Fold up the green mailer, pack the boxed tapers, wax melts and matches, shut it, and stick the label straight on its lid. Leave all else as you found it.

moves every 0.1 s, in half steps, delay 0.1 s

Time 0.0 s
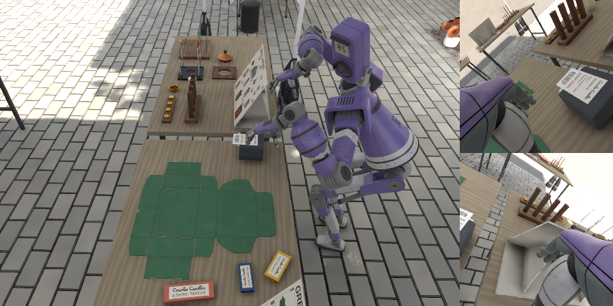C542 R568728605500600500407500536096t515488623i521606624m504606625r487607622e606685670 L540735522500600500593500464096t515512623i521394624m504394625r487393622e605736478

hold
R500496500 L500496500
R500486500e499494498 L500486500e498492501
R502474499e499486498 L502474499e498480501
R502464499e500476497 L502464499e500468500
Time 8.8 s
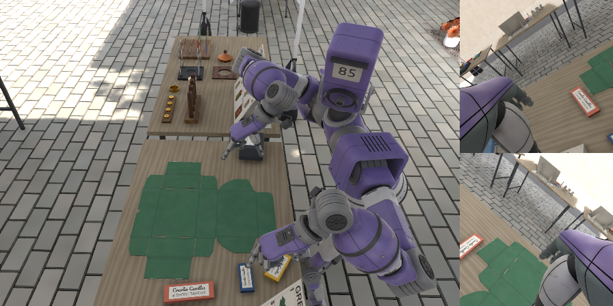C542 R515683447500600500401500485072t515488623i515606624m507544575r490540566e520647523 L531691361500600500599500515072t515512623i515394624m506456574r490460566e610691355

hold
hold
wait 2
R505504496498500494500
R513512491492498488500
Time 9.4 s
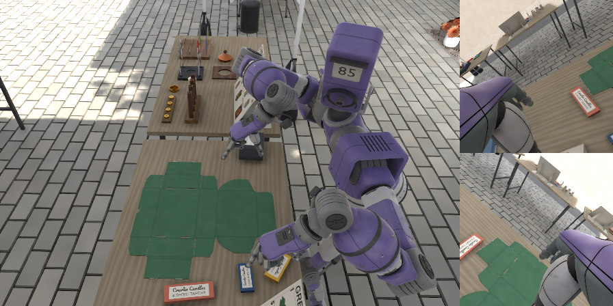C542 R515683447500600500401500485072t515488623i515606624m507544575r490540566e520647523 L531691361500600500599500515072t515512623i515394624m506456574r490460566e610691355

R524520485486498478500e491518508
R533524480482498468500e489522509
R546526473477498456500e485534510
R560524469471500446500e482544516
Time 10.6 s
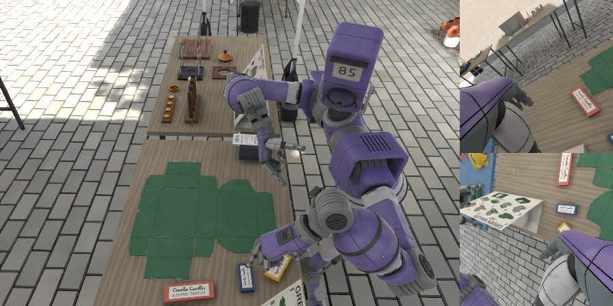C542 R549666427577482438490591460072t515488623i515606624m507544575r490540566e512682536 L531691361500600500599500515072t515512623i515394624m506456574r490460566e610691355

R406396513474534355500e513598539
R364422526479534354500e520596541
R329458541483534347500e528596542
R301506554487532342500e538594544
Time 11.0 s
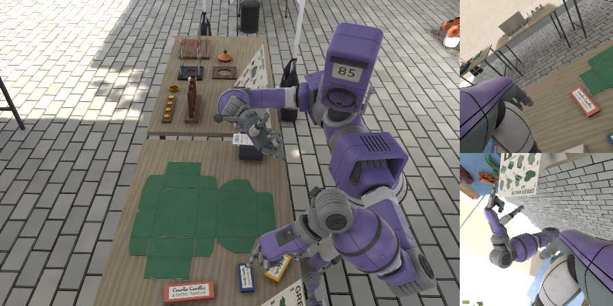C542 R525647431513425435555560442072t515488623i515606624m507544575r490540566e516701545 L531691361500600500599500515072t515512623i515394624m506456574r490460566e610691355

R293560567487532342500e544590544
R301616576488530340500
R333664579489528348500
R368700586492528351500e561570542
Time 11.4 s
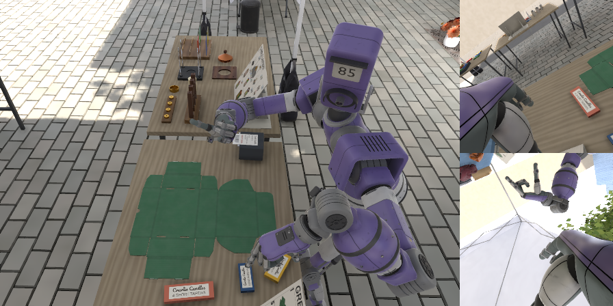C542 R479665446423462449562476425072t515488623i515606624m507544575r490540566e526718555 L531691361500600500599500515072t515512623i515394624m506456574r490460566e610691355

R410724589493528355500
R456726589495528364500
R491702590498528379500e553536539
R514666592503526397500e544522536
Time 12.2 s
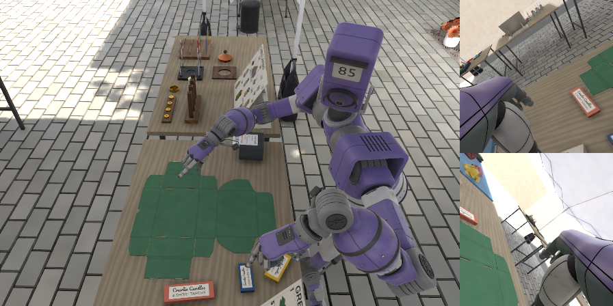C542 R470742488463591481444462426072t515488623i515606624m507544575r490540566e545729571 L531691361500600500599500515072t515512623i515394624m506456574r490460566e610691355

R525524563511512461500e507488520
R523514554509510468500e506488519
R523510544507508475500e505490514
R516506531505506482500
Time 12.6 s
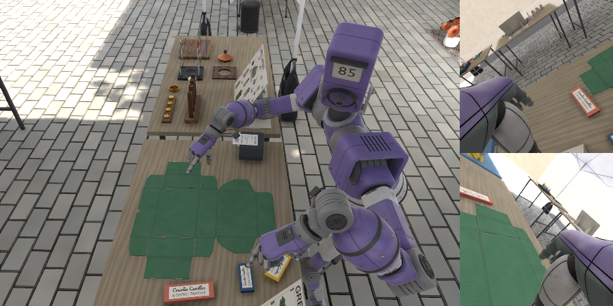C542 R477746500485598489432482429072t515488623i515606624m507544575r490540566e547727575 L531691361500600500599500515072t515512623i515394624m506456574r490460566e610691355

R513504521504504486500
hold
R500500503
R500500500
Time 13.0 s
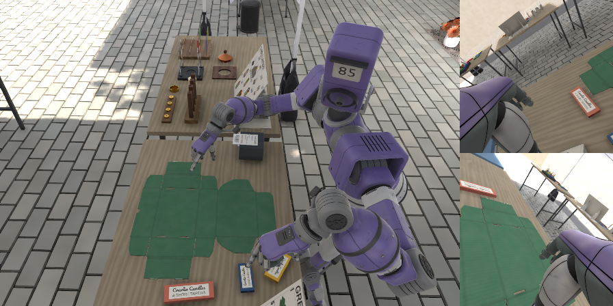C542 R479747503491599491429488430072t515488623i515606624m507544575r490540566e547726576 L531691361500600500599500515072t515512623i515394624m506456574r490460566e610691355

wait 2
L500502500
L495512504
L488532511500502497500
L482558521498502494500e493528504
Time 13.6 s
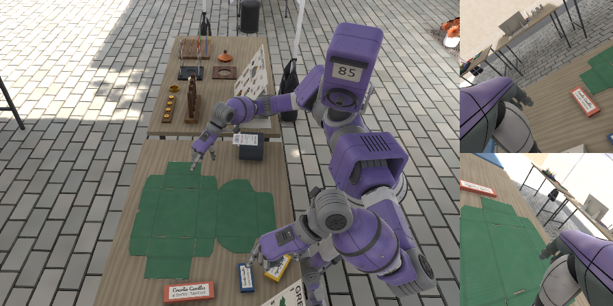C542 R479747503491599491430488430072t515488623i515606624m507544575r490540566e547726576 L531693362500600500599500515072t515512623i515394624m506456574r490460566e610692355

L475580535496504493500e487544506
L468598552498508494500e482554510
L467606569499514496500e481560514
L470606590500518497500e476564518
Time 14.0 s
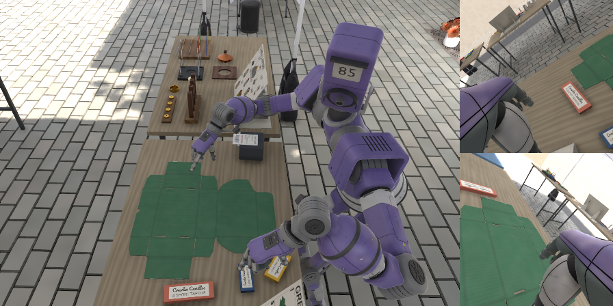C542 R479747503491599491430488430072t515488623i515606624m507544575r490540566e547726576 L525711371505600498599495510072t515512623i515394624m506456574r490460566e607703357

L473600609500522500500e472564522
L478588618500524503500e471562525
L486572618502524506500e473556526
L493556610505524506500e477546523
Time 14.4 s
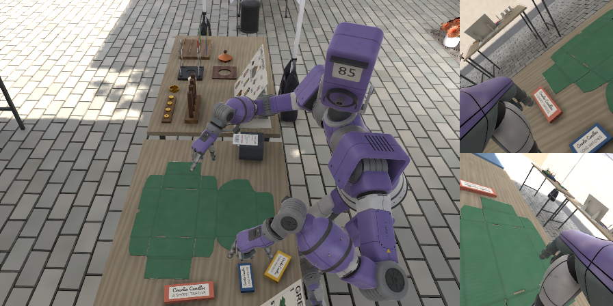C542 R479747503491599491430488430072t515488623i515606624m507544575r490540566e547726576 L520731394504600497600495494072t515512623i515394624m506456574r490460566e601716363

L498538592505520506500e482534519
L501522568504514505500e486524515
L502512538503508503500e494514508
hold
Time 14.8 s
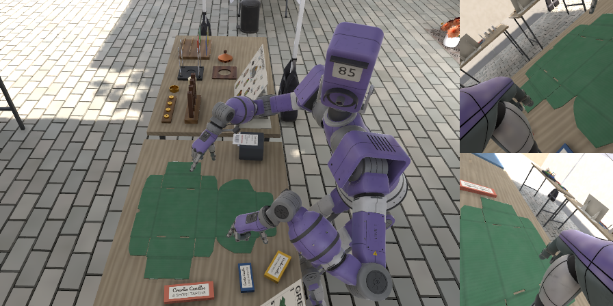C542 R479747503491599491430487430072t515488623i515606624m507544575r490540566e547726576 L520739412500600499598500481072t515512623i515394624m506456574r490460566e597721366

hold
hold
L500500500
R498508504t500503501i500497501 L494504505502504499500
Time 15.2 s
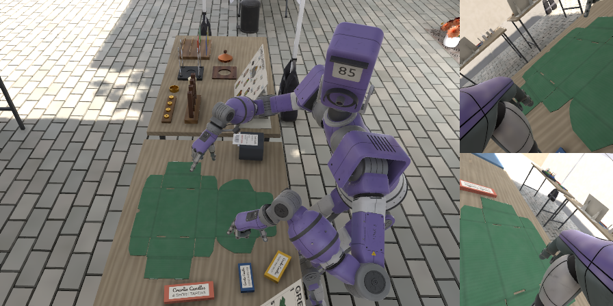C542 R479747503491599491430487430072t515488623i515606624m507544575r490540566e547726576 L520739413500600499598500480072t515512623i515394624m506456574r490460566e597721366

R500536518t500508502i500492502 L470516521502518499500
R499564533t500511501i500489501 L445528537500530500500
R500576540t500512500i500488499 L433534545501536502500
R500576540t500509498i500489494 L433534545501536502500
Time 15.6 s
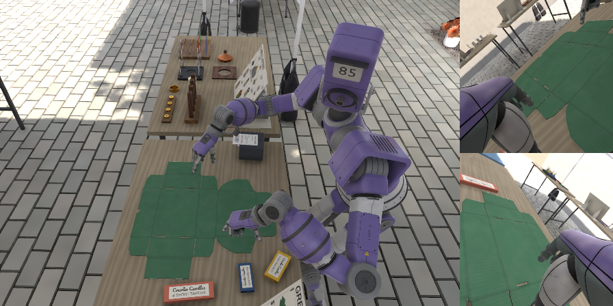C542 R479756508491599491430488430057t515498625i515595626m507544575r490540566e553727579 L512743419501600500594499465072t515512623i515394624m506456574r490460566e587726371

R500576540t500509493i500488486 L436534545500536500500
R499574535503500500500t500511485i500488484 L434536547500536500500
R500560521t501510484i500497492 L432536546500538503500
R500542506500500500500t500504491i501497495 L433536545500538503500
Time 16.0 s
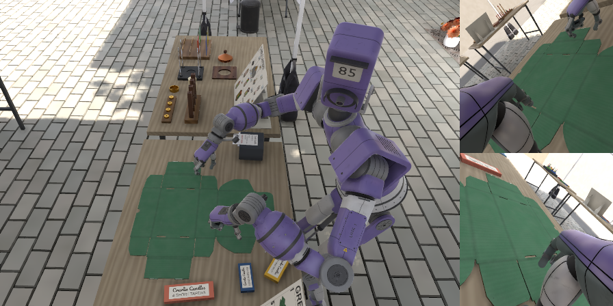C542 R479773516491599492430488430032t516514611i516578609m507544575r490540566e559729581 L496752430501600500578500438072t515512623i515394624m506456574r490460566e573730380

R500522500t499500499i500501500m500500499 L433534545501536502500
Rt499504500i500496498m500500498r500500499 L433534545501536502500
Rt500503498i500499499m499500500r499500500 L434534547501536502500
Rt500503499i500498499m499500500r500500499 L436534545500536500500
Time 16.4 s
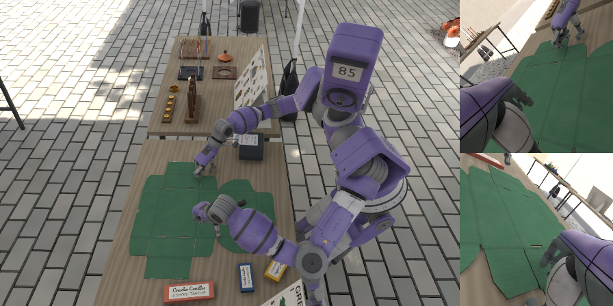C542 R479776516491599492430488430029t515516609i516576608m507544574r490540566e559730580 L483758439500600501561500421072t515512623i515394624m506456574r490460566e559729391

Rt501507497i501494498m500500497r500500497 L433536545498536501500
Rt501499499i500501500m501500500r500500501 L435536544500536503500
Rm500500501 L441532538501532502500
Rr500500502 L447528533500528500500
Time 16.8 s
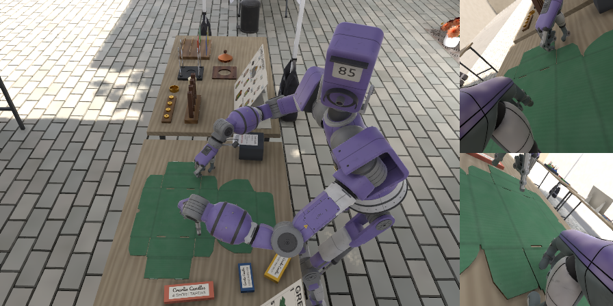C542 R479776516491599492430488430025t516519606i516574607m506544573r490540565e559730580 L469766449501600501537501407072t515512623i515394624m506456574r490460566e543723408

L461522526498522501500
L482510513
hold
hold
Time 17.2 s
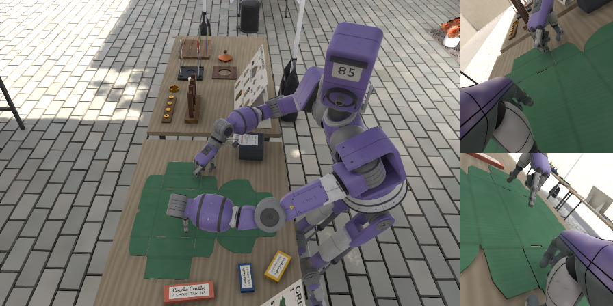C542 R479776516491599492430488430029t517517607i516577607m506544574r490540566e559730580 L462769453500600501525500403072t515512623i515394624m506456574r490460566e537717417

hold
hold
L496522501
L494542502
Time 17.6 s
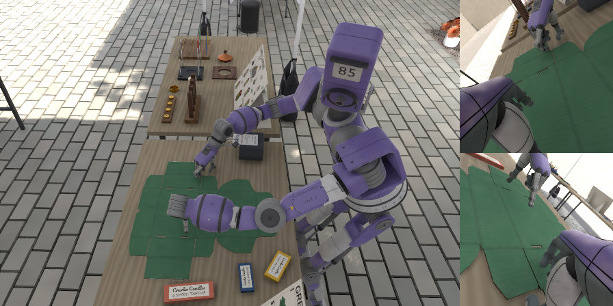C542 R479776516491599492430488430029t517517607i516577607m506544574r490540566e559730580 L462770453500600500526500403072t515512623i515394624m506456574r490460566e537717417

L497544503
L497530500
L500516500
hold
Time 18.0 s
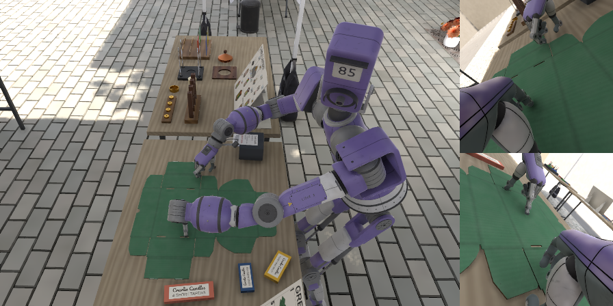C542 R479776516491599492430488430029t517517607i516577607m506544574r490540566e559730580 L461776454500600501526501403073t516514622i516395624m506456574r490460566e535716421

hold
Lt500497501
R497502500 L502516499t499497501
R494510500 L502526499
R492518497 L501534502t499496501
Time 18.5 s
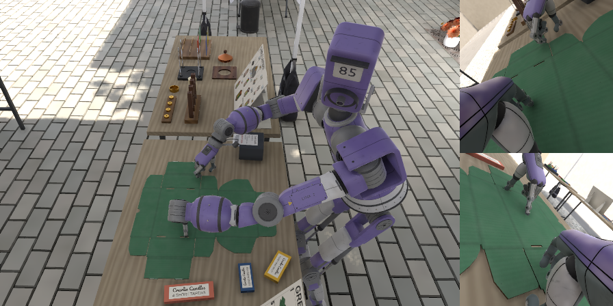C542 R479776516491599492430488430029t517517607i516577607m506544574r490540566e559731580 L461776454500600501526501403074t516514622i516395624m506456574r490460566e535715422

R492520494
R492516491 L503536500t498494502i499498499
R494510490 Lt498493502
R497504487 Lt497491503i498497499
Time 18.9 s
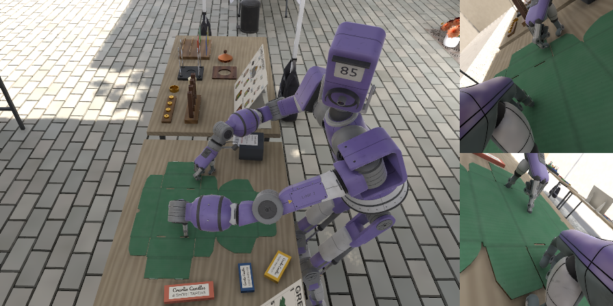C542 R478780514491599492430488430029t517517607i516577607m506544574r490540566e558732578 L461776454499600502525502403075t517516622i516396624m506456574r490460566e535714423

R497502484
R496502483 Lt496490503
R495502486 Lt496489503i498497498
Rt503502499 Lt496488503
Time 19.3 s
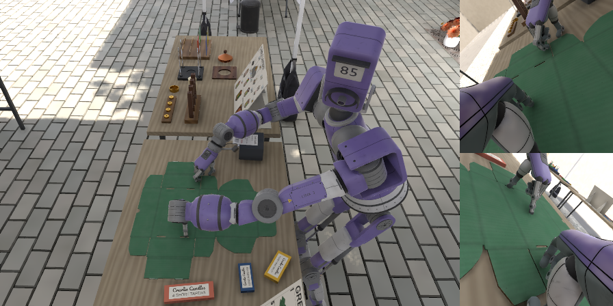C542 R478780513491599492430488430031t513515607i516577607m506544574r490540566e558733577 L461776455499600502525502403075t516517622i516396624m506456574r490460566e534714423

Rt504503499 Lt496487504i498496498
Rt505504499 Lt496486504i498495498
R495502488 Lt496485504
R495490488t506504498 Lt496484504i498495498
R495478488t507505498 Lt496484504
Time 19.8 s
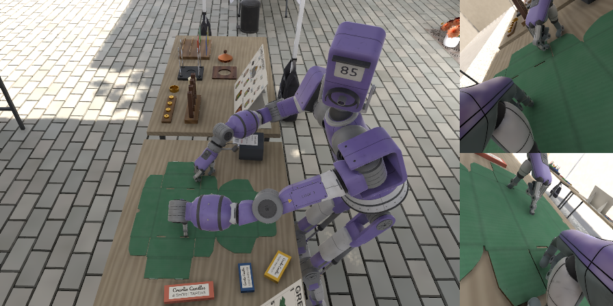C542 R478779513491599493430489430030t513515608i516577607m506544574r490540566e558733577 L461777454499600501526501403075t516516622i515394624m506456574r490460566e535714423

R494466487495500504500 Lt498484504
R496460483489500509500t505504498 Lt503484505i501498500
R499458477485502513500 L511532501t507485505i503499500
R499460472483502514500 Lt510484505i504500500
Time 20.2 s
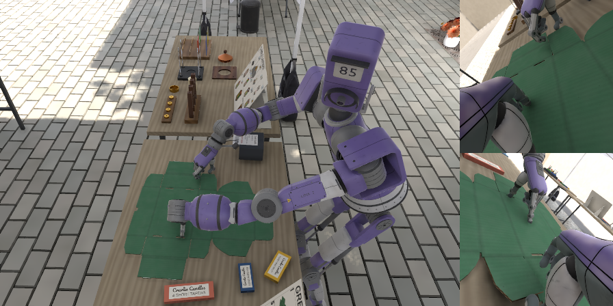C542 R478770510485598487431480430028t517518606i516577607m506544574r490540566e559731579 L460777454498600500526500403074t506513622i511392622m506456574r490460566e534714423

R499464466482500516500 Lt512485505i505501501
R498472462483500514500 Lt513485505i505502501
R495484454486502512500t502500499 Lt515485505i506503502
R492498446492500507500t501499500 Lt515484505i506504502
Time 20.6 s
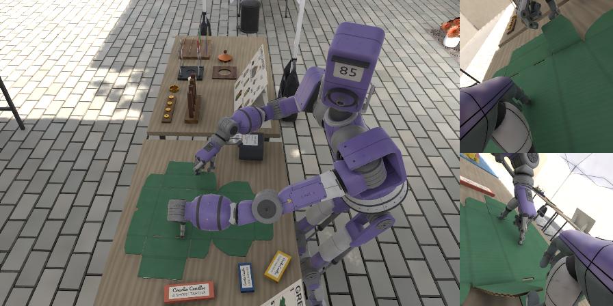C542 R478762503475594476434465433024t519521605i516577607m506544574r490540566e561734578 L460777454498600499526500403074t507513622i512391621m506456574r490460566e534714423

R492516427503494495500t500497501 Lt517484505i507505503
R493536413514490485500t499495502 Lt518484505
R496544413515484487500t499495501 Lt519484505i506508503
R502546424515478490500t498497500 Lt518484504i504509503
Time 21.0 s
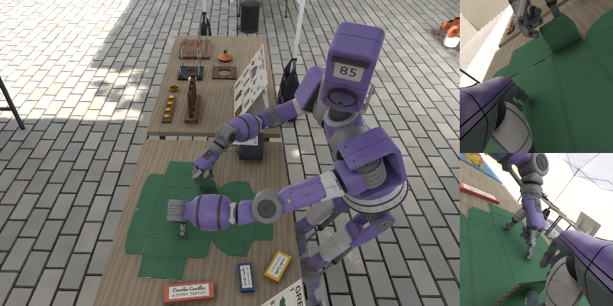C542 R477766488482596480436473428027t518518606i516577607m506544574r490540566e551738565 L460777454498600499526500403074t511513622i516391622m506456574r490460566e534714423

R504556444509478495500t498498500 Lt518484504i503511503
R503560460502480499500 L514526501t519484504i503513504
R501542480500486500500 L511490498t516483504i501514504
R499514496t500502500i500497500 L512454495502496496500t506488503i498519505
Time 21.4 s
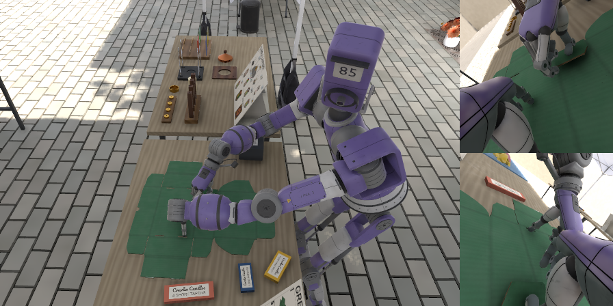C542 R478776477488598483447479418029t516516607i516577607m506544574r490540566e547739558 L461776454499600499525500403071t519511624i518394623m506456574r490460566e535715422

R506500510502492499500t501508500i501492500 L521444484503486500500t493497500i497513501
R514486522503486497500t501512500i501488500 L539458471503478500500t489498498i497510492
R519468531505482496500t501510500i501488500 L557472461502472499500t492495497i498506490
R523458538507478496500t501506500i501495500 L562468459502468499500t497492493i500507484
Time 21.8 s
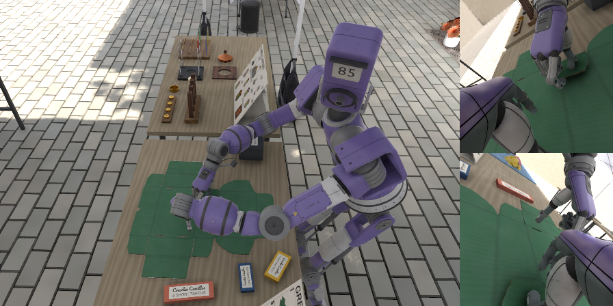C542 R481773481492599485455483412012t517527606i517566608m506544574r490540566e546736562 L469765449500600500539500408046t517498624i515416620m506456574r490460566e545725405

R521462540507476496500i500496500 L565468456502464499500t499491488i501509488
R513476534507476496500t500499500i500499500 L567468455502464499500t500489484i501510492
R508488530507476496500t500500498i501493497m500500499r500500498 L567466455502464499500t501489488i501508498
R505494530510474496500t500507496i502488494m500500497r500500497 L568466454500464497500t501489494i501503500
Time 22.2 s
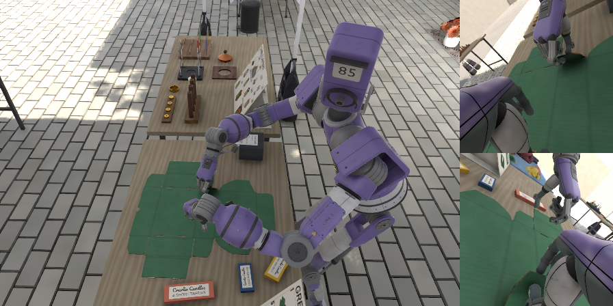C542 R484768488496599489470489405009t517529606i518563608m506544574r490540566e544730568 L481759440499600501560501420029t516486610i516427608m506456574r490460566e561730390

R505496530510474496500t501511495i503487494m500500497r500500497 L568466456500464497500t499499500i500503499e565496441
R505500530509476498500t501508497i502491497m500500497r500500497 L567466455499464498500t500493498i502510496m500500497r500500498e565492443
R507504529509476498500t500497502i498509505m500500503r500500503 L567466455500464500500t500499499i500501500m500501500r499500500
R507506529511476498500t499495503i497512505 L568466454502464499500t501497499m500500501r500500501
